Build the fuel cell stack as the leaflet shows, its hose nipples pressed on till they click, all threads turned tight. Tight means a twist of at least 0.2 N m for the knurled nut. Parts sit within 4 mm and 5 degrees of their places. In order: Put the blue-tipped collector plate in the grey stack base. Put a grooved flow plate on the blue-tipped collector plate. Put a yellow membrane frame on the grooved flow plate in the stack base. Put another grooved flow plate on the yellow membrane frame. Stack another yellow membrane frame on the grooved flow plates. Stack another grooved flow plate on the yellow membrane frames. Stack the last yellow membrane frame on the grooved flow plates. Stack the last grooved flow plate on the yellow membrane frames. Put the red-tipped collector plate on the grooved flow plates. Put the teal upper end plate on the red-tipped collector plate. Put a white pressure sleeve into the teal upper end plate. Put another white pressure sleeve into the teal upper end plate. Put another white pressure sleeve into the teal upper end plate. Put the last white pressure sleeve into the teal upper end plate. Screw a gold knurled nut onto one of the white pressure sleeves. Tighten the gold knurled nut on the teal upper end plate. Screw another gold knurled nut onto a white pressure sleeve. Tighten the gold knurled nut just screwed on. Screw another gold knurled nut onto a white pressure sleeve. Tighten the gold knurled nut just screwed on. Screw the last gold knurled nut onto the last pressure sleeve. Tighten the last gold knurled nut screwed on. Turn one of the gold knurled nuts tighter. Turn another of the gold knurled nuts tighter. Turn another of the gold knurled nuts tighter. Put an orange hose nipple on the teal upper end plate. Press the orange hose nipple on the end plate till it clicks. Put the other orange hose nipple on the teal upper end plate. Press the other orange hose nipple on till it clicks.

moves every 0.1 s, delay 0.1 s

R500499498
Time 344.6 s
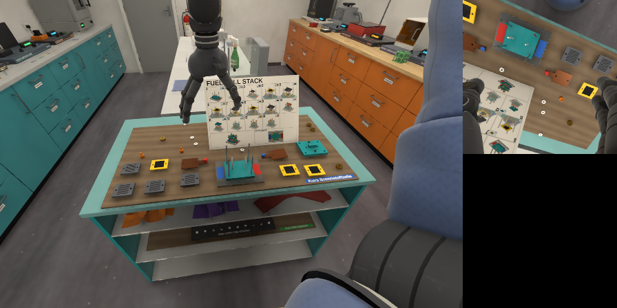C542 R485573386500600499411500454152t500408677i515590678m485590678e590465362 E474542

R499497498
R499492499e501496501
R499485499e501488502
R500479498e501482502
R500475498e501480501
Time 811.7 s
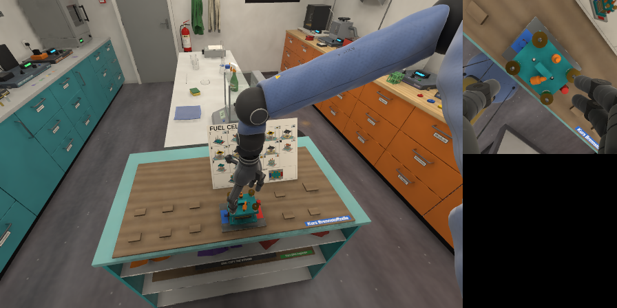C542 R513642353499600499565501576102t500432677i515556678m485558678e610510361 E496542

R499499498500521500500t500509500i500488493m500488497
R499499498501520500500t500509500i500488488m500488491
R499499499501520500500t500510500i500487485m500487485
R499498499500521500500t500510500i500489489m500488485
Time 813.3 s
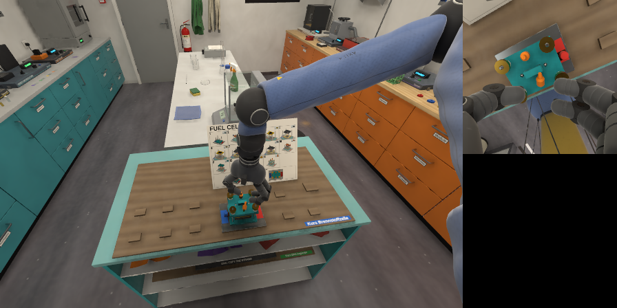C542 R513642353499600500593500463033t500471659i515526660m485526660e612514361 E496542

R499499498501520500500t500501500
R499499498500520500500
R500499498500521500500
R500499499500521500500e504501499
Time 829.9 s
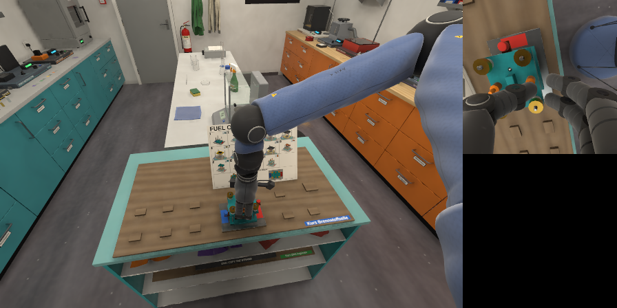C542 R512648345500600504489504401010t500485674i515517678m485518678e608522366 E496542

hold
Rt500482508
Rt500482508
R500514497t500472507i500508500m500508500
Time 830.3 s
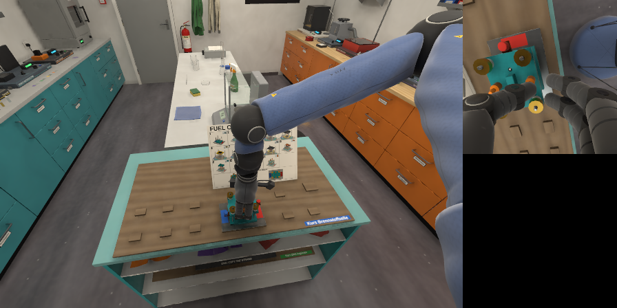C542 R512648345500600504489504401011t500484675i515517678m485518678e608522366 E496542

R499510497t500460505i500516501m500516501e505507500
R499505498t500449501i500523500m500523500
R499498500t500439497i500526500m500526500
R499489499t500471496i500528500m500527500
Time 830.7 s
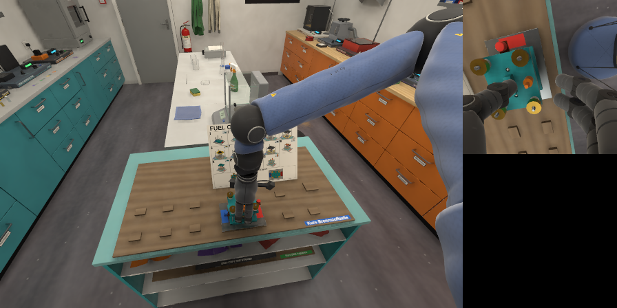C542 R512649344501600502489502401068t500445679i515535678m485535678e608521366 E496542

R499482497t500492498i500528500m500528500
R498480498t500496501i500528500m500528500
R496476504t500488501i500524499m500528499
R495472511t500481500i500525499m500520500e506479492
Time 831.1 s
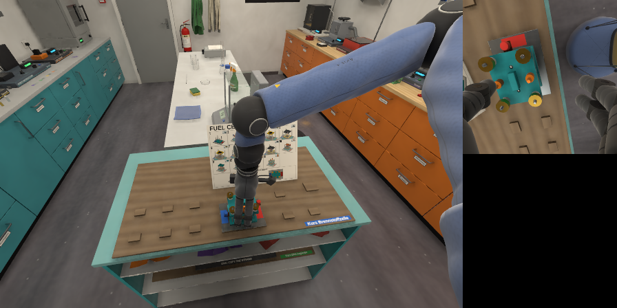C542 R512641344500600501489501401123t500424676i515570679m485570679e609518363 E496542

R493468519t500487500m500513500
R491467522m500509500e502476492
R491471520t500498500e498471491
R492477516t500500501e496470491
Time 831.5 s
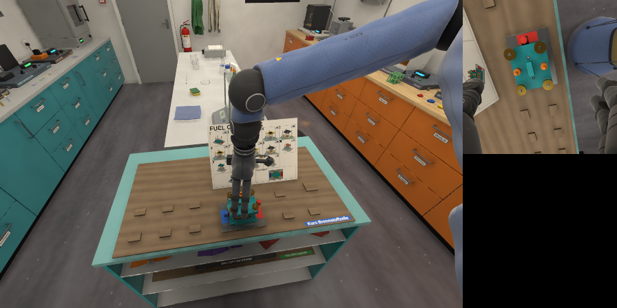C542 R509629352500600500489500401152t500408676i515590678m485590678e610508360 E496542

R495483511e498480493
R497489507t500501500e502492496
R498495503e503498498
Re503502500
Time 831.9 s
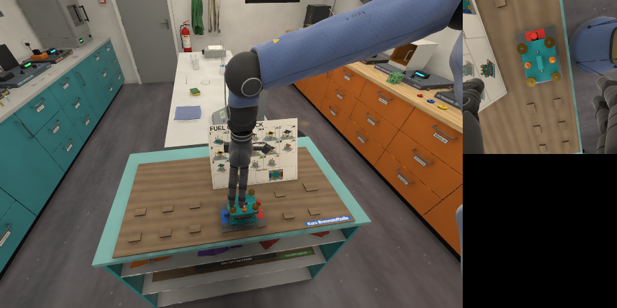C542 R508623357500600500489500401152t500409677i515590678m485591678e608498358 E496542

hold
hold
hold
hold
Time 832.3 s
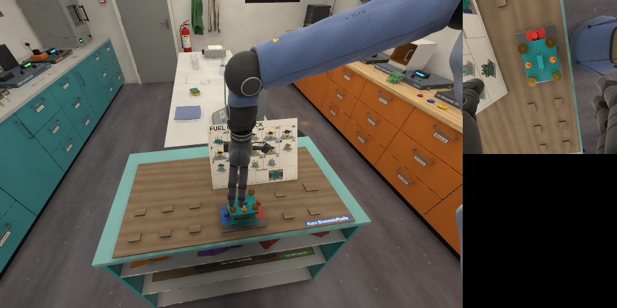C542 R507623357500600501489501401152t500408676i515590678m485591678e608498357 E496542

hold
hold
hold
hold
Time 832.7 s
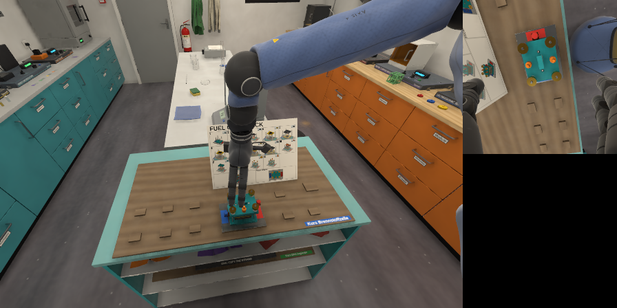C542 R507623357500600501489501401152t500408676i515590678m485591678e608498357 E496542

hold
hold
hold
hold
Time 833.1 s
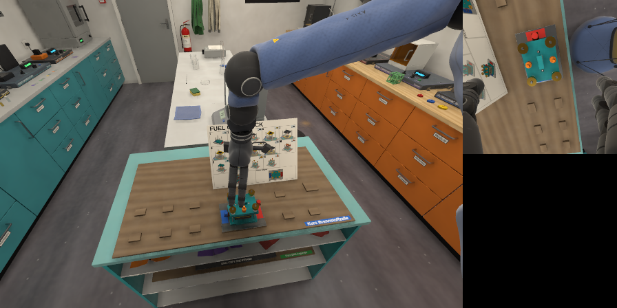C542 R507623357500600501489501401152t500408676i515590678m485591678e608498357 E496542

done
